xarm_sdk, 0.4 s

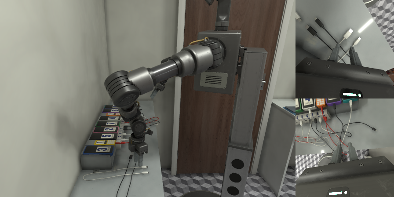R 508 -226 985, 44 25 -86, 50 -87 0, 22. L 345 358 851, 0 1 -100, -83 56 0, 31. Base. Camera -43 1133 1502, 37 -86 -34, -92 -40 0
right.set_servo_cartesian([508.2, -225.9, 984.5, 179.8, -30.2, 30.1])
right.set_gripper_position(169)
left.set_servo_cartesian([345.0, 358.3, 851.2, 179.9, 0.4, -124.1])
left.set_gripper_position(239)
base.move(0.0, 0.0, 0.0)

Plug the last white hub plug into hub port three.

right.set_servo_cartesian([508.2, -226.0, 984.4, 179.8, -30.2, 30.1])
left.set_servo_cartesian([343.8, 358.8, 849.1, 179.9, 0.4, -125.6])
base.move(-0.1, 0.0, 0.0)
